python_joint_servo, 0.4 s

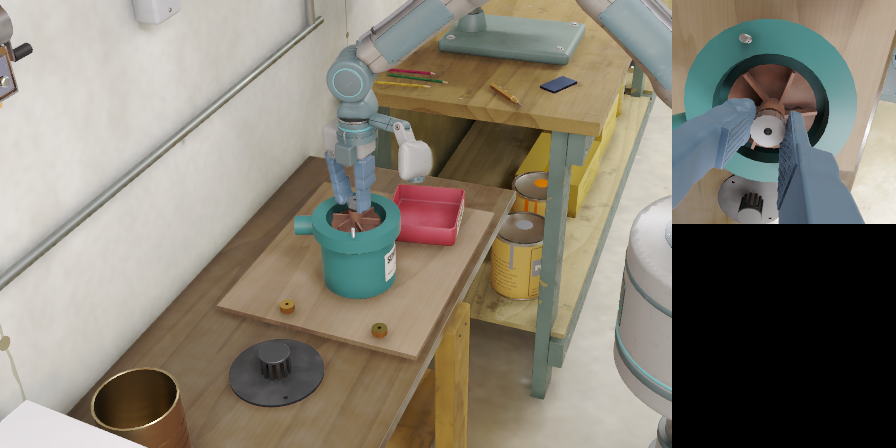R joints -15 39 91 0 50 -69, 611 151 182, 0 0 -100, -99 10 0, 25. Torso joints 204. Base. Camera -58 1294 1017, 45 -70 -55, -86 -50 -6
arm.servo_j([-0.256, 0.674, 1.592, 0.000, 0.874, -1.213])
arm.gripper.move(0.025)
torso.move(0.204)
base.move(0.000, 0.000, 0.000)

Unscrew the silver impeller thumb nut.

arm.servo_j([-0.237, 0.683, 1.575, 0.002, 0.892, -2.207])
arm.gripper.move(0.000)
